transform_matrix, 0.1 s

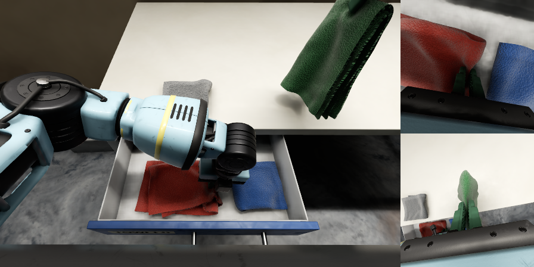R 580 -276 1064, 37 1 -93, 1 -100 0, 8. L 391 -39 692, 0 14 -99, -1 -99 -14, 9. Base. Head 0 56. Camera 213 0 1205, 56 0 -83, 0 -100 0
right matrix: 0.930 0.007 0.366 0.580 0.006 -1.000 0.005 -0.276 0.366 -0.003 -0.930 1.064; gripper: 0.008
left matrix: 1.000 -0.013 0.002 0.391 -0.014 -0.990 0.143 -0.039 0.000 -0.143 -0.990 0.692; gripper: 0.009
base: 0.000 0.000 0.000
head: 0.001 0.976

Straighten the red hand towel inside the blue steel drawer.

right matrix: 0.931 0.007 0.366 0.580 0.006 -1.000 0.005 -0.276 0.366 -0.003 -0.931 1.064; gripper: 0.004
left matrix: 1.000 -0.013 0.002 0.391 -0.014 -0.990 0.143 -0.041 0.000 -0.143 -0.990 0.688; gripper: 0.004
head: 0.003 0.977
